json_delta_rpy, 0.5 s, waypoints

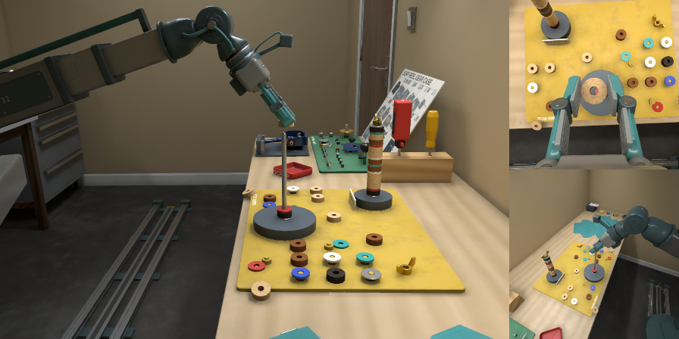R 753 -240 249, 57 -20 -80, -34 -94 0, 32. Base. Camera 448 -1092 424, 25 92 -30, 96 -27 -3

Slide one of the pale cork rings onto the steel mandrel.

{"arm": {"position": {"x": -9.5, "y": -11.8, "z": -115.8}, "rotation": {"roll": 1.2, "pitch": -0.3, "yaw": -0.2}, "grip": 0.23}, "base": {"forward": 0.0, "left": 0.2, "turn_left": 0.0}}
